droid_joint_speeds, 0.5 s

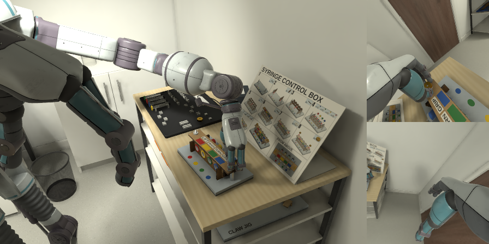R joints 76 68 -35 120 -109 96 -139, 590 -364 534, 0 0 -100, 100 0 0, 119, tips 21 -14 152, 30 130 154, 6 130 155. L joints 68 35 -66 71 90 -58 -46, 782 134 99, 0 0 -100, -34 94 0, 16, tips 22 -40 153, 34 -75 154, 9 -77 154. Torso joints 556. Base. Camera 770 -581 729, -16 82 -54, 99 14 -7

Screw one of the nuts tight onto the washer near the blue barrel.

[0.00, 0.00, 0.00, 0.00, 0.00, 0.00, 0.00, 0.00, 0.000, 0.000, 0.000, 0.000, 0.000, 0.000, 0.000, 0.000, 0.000, 0.28, -0.52, -0.11, -0.99, 0.31, -1.08, -1.91, 0.99, -0.001, 0.005, 0.002, 0.001, -0.002, 0.001, 0.002, -0.001, 0.002, -0.001, 0.000, 0.000, 0.000]
